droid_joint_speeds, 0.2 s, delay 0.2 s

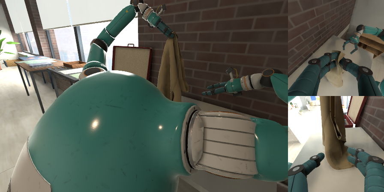R joints 84 68 -40 101 129 -58 41, 522 -58 309, -1 89 -45, 100 1 0, 56, tips 0 -37 146, 12 36 146, -12 36 146. L joints 128 85 -48 94 -59 80 -93, 508 168 566, 42 -66 -62, -84 -54 0, 0, tips 0 13 145, 12 -1 147, -12 -2 146. Torso joints 381. Base. Camera -164 -278 552, 67 64 -38, 69 -72 0

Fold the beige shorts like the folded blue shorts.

[0.19, -0.18, -0.11, -0.03, -0.17, 0.09, 0.24, 0.67, 0.000, 0.010, 0.001, 0.000, -0.009, 0.000, 0.000, -0.009, 0.000, 0.00, 0.00, 0.00, 0.00, 0.00, 0.00, 0.00, 1.00, 0.000, 0.000, 0.000, 0.000, 0.000, 0.000, 0.000, 0.000, 0.000, 0.000, 0.000, 0.000, 0.00]
